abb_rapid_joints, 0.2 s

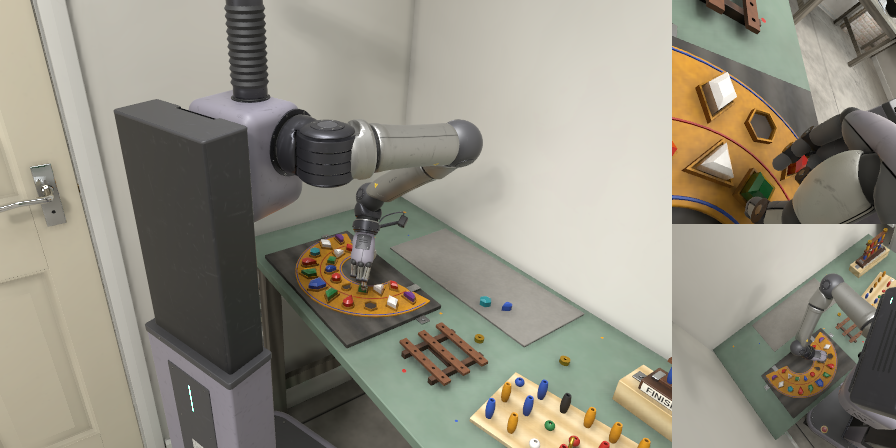R joints 89 30 47 112 104 72 46, 271 -115 808, 0 1 -100, -90 -44 0, 16, tips 13 19 104, 12 60 105, 5 36 62, -8 33 55. Torso joints 831. Base. Camera -570 -684 1527, 69 54 -49, 62 -78 1
MoveAbsJ [89.1,30.1,46.5,111.6,104.1,71.8,45.7], vmax, fine, tool0;
g_MoveTo 16.0;
Set_thumb [12.5,19.3,104.2];
Set_index [12.4,59.6,105.3];
Set_middle [5.4,36.3,62.3];
Set_ring [-8.3,33.5,55.3];
Set_torso [830.7];
Set_base [0.0,0.0,0.0];

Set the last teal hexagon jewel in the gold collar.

MoveAbsJ [93.6,35.5,44.6,111.5,103.5,75.6,36.8], vmax, fine, tool0;
g_MoveTo 22.1;
Set_thumb [12.6,15.2,104.2];
Set_index [12.5,63.6,105.2];
Set_middle [5.3,36.5,62.1];
Set_ring [-8.3,33.5,55.4];
Set_base [-0.1,0.1,0.0];
